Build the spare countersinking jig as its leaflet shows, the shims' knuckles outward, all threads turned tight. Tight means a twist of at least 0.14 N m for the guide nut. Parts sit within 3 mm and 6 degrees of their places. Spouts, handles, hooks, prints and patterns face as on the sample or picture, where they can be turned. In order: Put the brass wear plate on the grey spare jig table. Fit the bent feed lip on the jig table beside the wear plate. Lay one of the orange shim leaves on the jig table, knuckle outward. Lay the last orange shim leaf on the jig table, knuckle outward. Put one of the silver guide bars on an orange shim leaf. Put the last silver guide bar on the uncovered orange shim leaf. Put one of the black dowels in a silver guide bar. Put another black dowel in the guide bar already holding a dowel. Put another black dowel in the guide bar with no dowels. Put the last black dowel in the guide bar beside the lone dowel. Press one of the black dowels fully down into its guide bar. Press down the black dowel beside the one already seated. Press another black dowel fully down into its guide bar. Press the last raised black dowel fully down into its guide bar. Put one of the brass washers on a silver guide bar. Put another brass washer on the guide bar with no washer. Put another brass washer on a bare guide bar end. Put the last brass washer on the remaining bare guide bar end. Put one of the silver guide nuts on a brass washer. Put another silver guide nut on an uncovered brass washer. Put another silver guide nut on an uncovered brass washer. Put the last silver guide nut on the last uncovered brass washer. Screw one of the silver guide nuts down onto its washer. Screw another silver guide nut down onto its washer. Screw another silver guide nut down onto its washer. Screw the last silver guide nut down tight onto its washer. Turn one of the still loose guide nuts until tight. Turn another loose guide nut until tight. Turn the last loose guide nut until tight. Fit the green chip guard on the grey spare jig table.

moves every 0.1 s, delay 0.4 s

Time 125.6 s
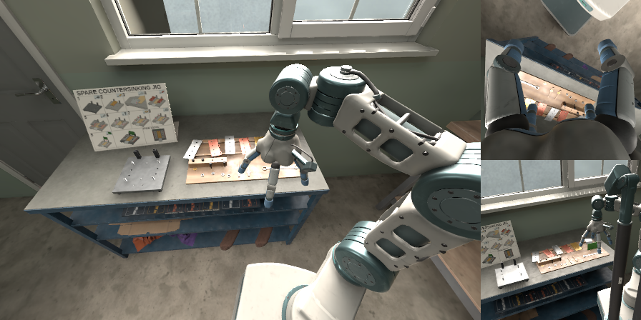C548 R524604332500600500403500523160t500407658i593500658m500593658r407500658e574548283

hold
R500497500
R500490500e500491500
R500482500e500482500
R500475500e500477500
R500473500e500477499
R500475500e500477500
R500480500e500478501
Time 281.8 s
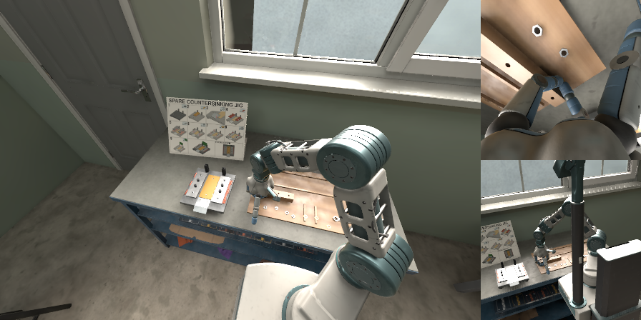C548 R520674356501600507402500521000t500493658i624500638m500509658r376500638e552561310

Ri493500505r507500505
Ri493500505r507500505
R500496500i493500505r507500505
R500488500i493500505r507500505
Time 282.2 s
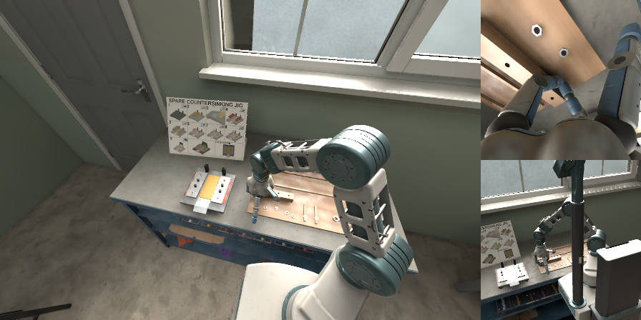C548 R520674356501600507402500521000t500493657i617500644m500508657r383500644e552561310

R496477500500499500500i496500502r504500502
R489468500i500500499r500500499
R476467501500498500500i503500498r497500498
R462471502
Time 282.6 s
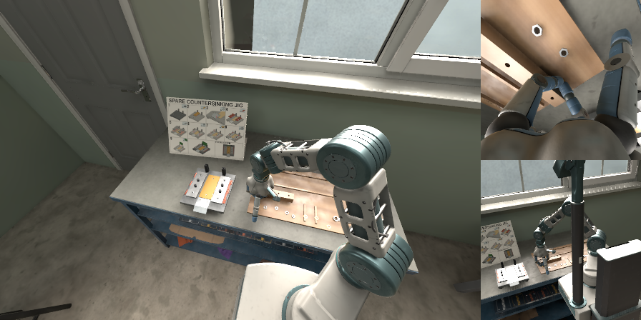C548 R520673356501600507402500521000t500494657i608500651m500508658r392500651e553560308

R451479502499498499500r501500500
R446487501499497499500r501500501
R445495502500497500500i501500499r502500501
R445500502500497500500r503500502
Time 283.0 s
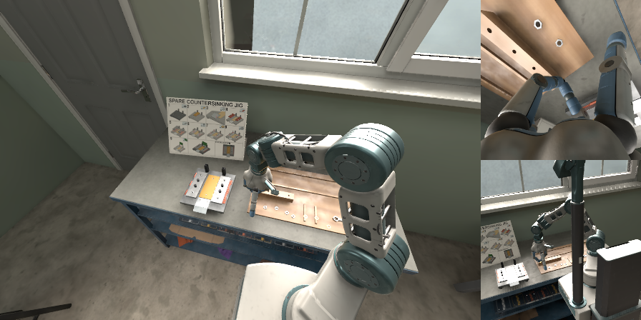C548 R515662356501600507402500519000t500494657i607500652m500508658r393500652e553557306

R444502502500496500500r501500500
R443503501i499500500r501500501
R444504501501497501500i498500501r501500500e461518509
R445504502501497501500i497500502r502500501e460521509
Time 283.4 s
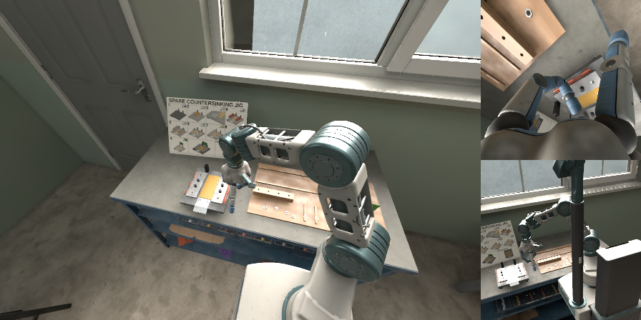C548 R493656357501600506401500515000t500494657i609500651m500508658r393500652e541559310

R449505501500497501500i495500503r500500499
R454507501500498500500r502500501
R465509501501498500500i498500501r503500502
R477511501i498500501r505500503
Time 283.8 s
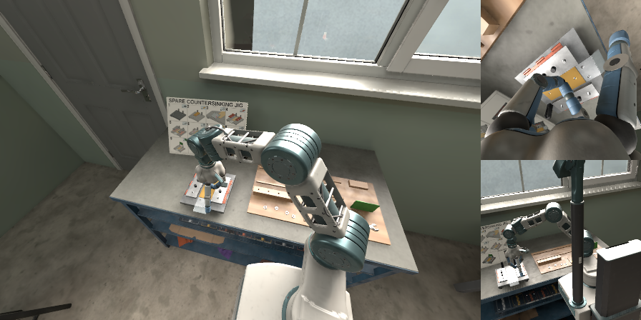C548 R469657357501600506401501511000t500494657i608500651m500508658r395500653e524566315

R489509500i498500501r503500502
R496505500500500501500r501500500
Ri498500501
Ri498500501
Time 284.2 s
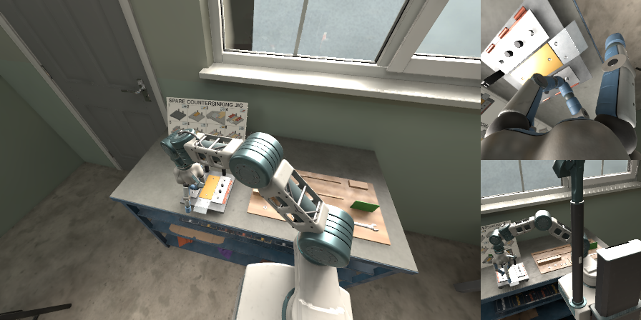C548 R450660358502600506400501507000t500494657i604500653m500508658r397500653e508574318

Rr502500500
Rr503500501
Ri498500500
hold
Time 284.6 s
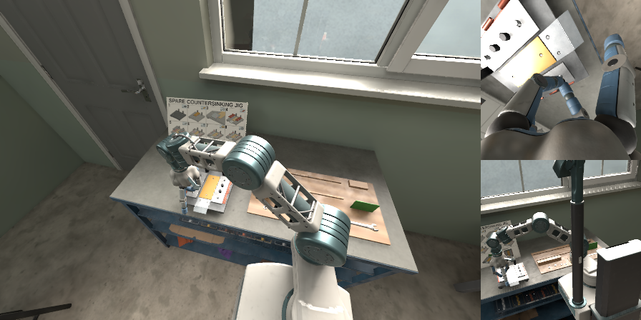C548 R447663358501600506400500507000t500494657i602500654m500508658r400500655e505576319

Ri498500501
Ri498500501
hold
R501501500
R501502500
R501504500
R501505500
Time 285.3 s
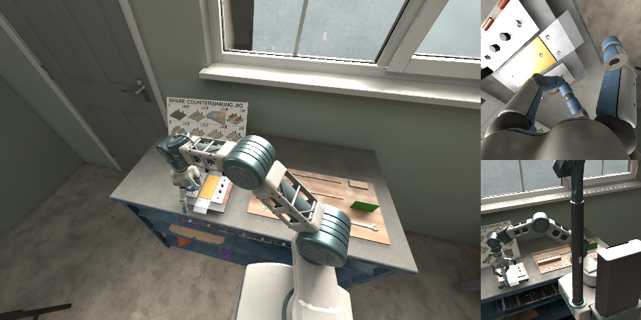C548 R447662358501600506400500507000t500494657i598500655m500508658r402500656e505575319

R501506500
R501504500
R500502500
hold
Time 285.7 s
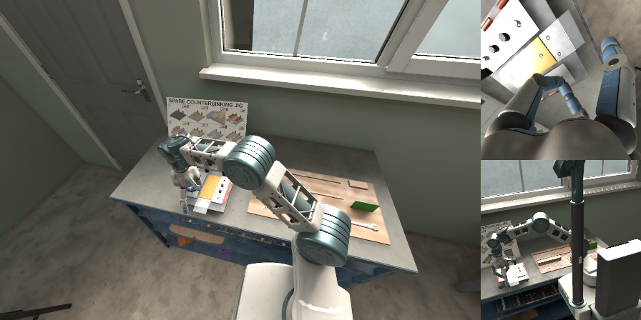C548 R447664358501600507400500507000t500494657i598500656m500508658r402500656e505576319

hold
Rm500486492
Rt500505497i508500496m500491495r492500496
Rt500498499i518500490m500500498r482500489
Rt500493500i520500487m500505500r475500483
Ri518500487r481500487
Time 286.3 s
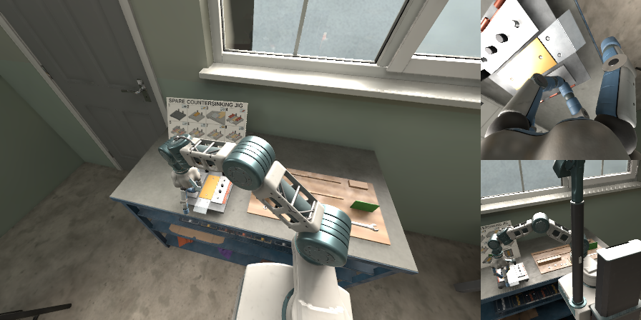C548 R447665358501600506400500507000t500494657i598500656m500508658r402500656e505576319

Ri513500490r488500491
Ri507500494
Ri504500496m500501500r498500498
hold
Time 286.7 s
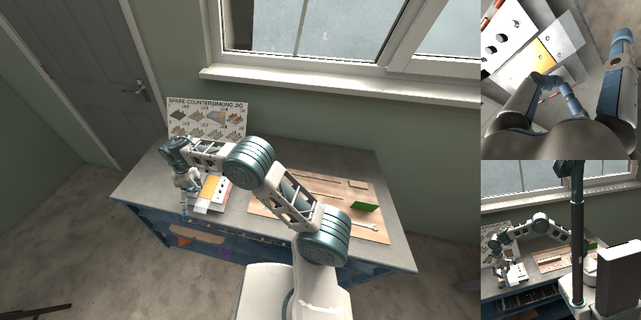C548 R447665358501600506400500507004t500488657i617500645m500511657r381500642e505576319

hold
R502492500
R505484499
R516480496500501500500
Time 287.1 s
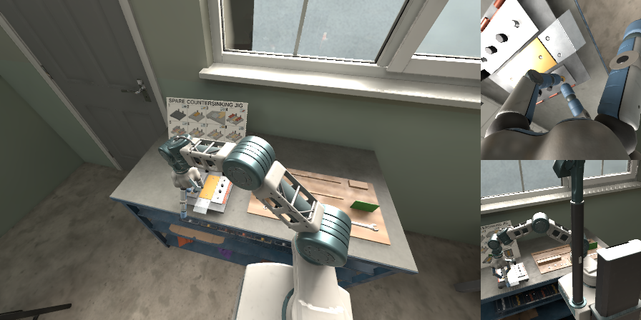C548 R447665358501600506400500507007t500487657i623500639m500513658r376500638e505576319

R529482493500502500500
R542487490499502500500
R549493487499502500500
R552498487499503500500
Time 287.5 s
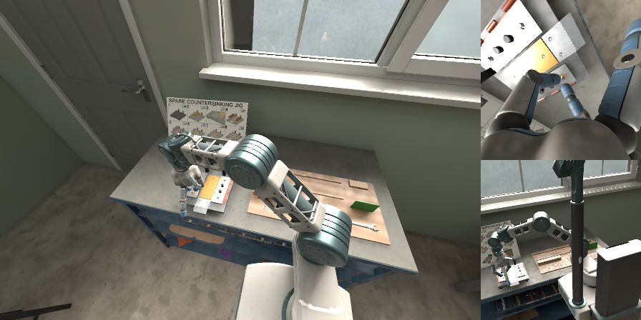C548 R449661358501600507400500507007t500487657i624500638m500513657r376500638e506575318

R553500486499503500500
R554501487499503500500
R554501487498504500500
R553500487498504500500e540489484
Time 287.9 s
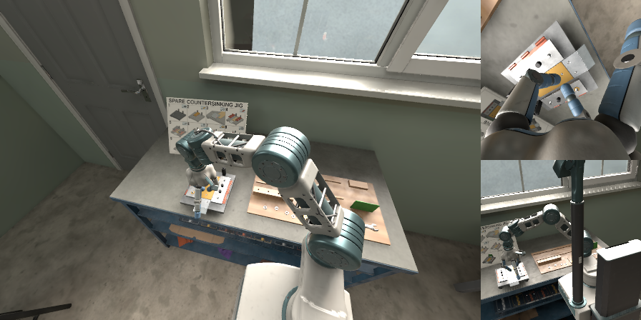C548 R469656353500600506401500511007t500487657i624500638m500513657r376500638e525564312

R553500487499504499500e537490482
R553501487499504499500e536492481
R553501487498504500500
R553501487498503500500
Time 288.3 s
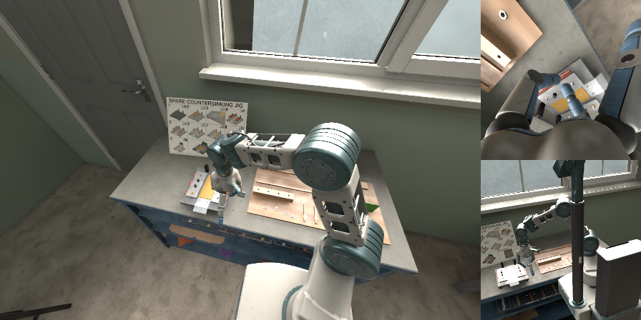C548 R492657347500600505401499516007t500487657i624500638m500513657r376500638e543557305

R552501487499503500500
R552501487499504500500
R553500487499504499500
R553501487499504499500
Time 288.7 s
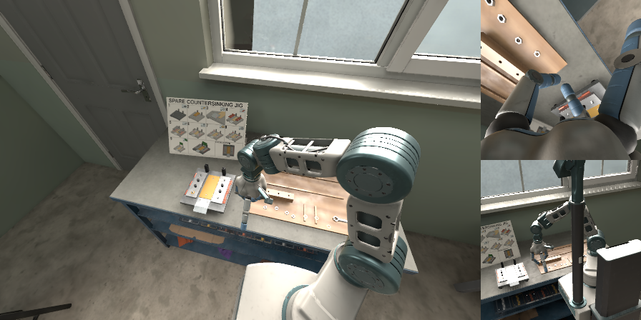C548 R512657342500600504402499521007t500487657i624500638m500513657r376500638e555554299

R553501487498504500500
R553501487498504500500
R553501487499504500500
R553501487499503499500
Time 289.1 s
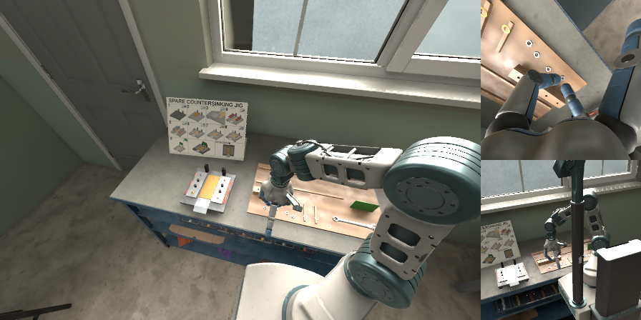C548 R534657336500600503403499526007t500487657i624500638m500513657r376500638e569551289

R553501487499503499500
R552501487499503499500
R551501487499503500500
R546503488500503500500
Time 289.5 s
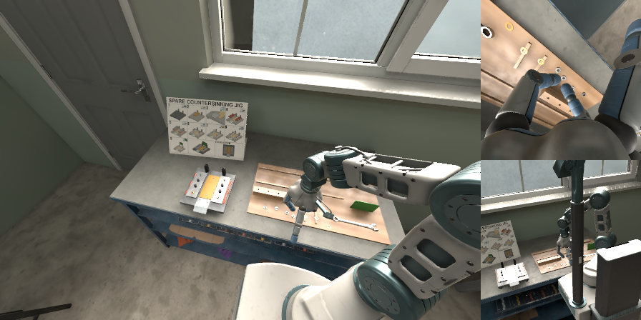C548 R557658331499600502405499532007t500487657i624500638m500513657r376500638e580549279

R538506491500502499500
R525509494
R515510497499501499500
R507506498
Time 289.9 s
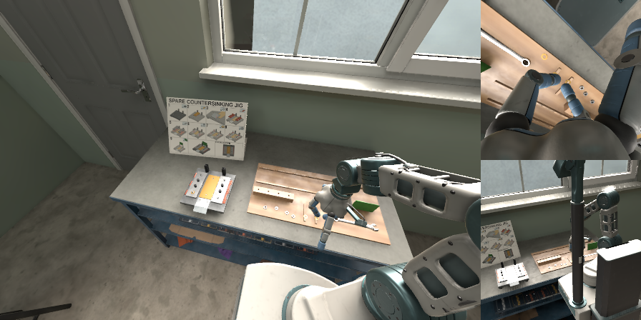C548 R581659325499600500407499536007t500487657i624500638m500513657r376500638e587548268

R502502500
hold
hold
hold
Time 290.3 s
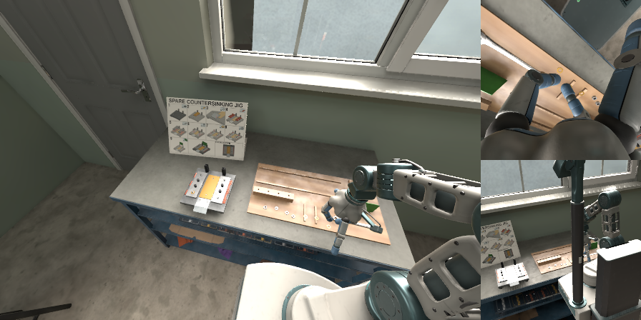C548 R589662323500600500407500537007t500487657i624500638m500513657r376500638e588549269

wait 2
R500507500
R501514500
R501518500
R500519500e502507511
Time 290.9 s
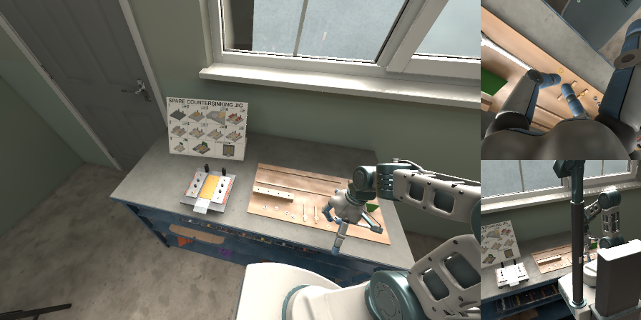C548 R589662323500600500407500537007t500487657i624500638m500513657r376500638e588549269

R500518499
R500515498
R500511501
R500508501
